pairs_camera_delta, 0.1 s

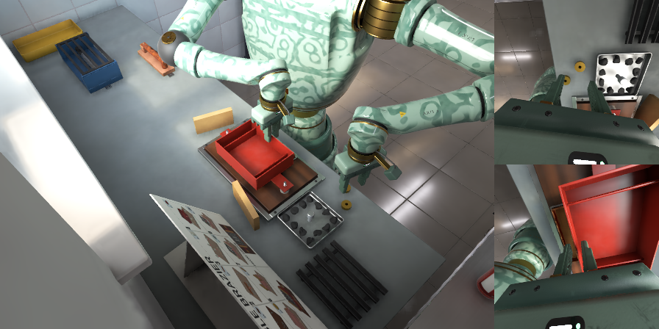R 71 -86 1003, 3 62 78, -77 51 -37, 19. L 268 50 879, 6 62 78, -92 35 -20, 45. Base. Camera 828, -5 -62 -78

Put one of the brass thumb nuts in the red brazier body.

R: position x=-20 y=-22 z=-15 rotation rx=+0.1 ry=+0.3 rz=+0.4 | L: position x=+2 y=-8 z=+35 rotation rx=+0.1 ry=+0.4 rz=+0.6 | base forward=+0 left=+0 turn_left=+0.0
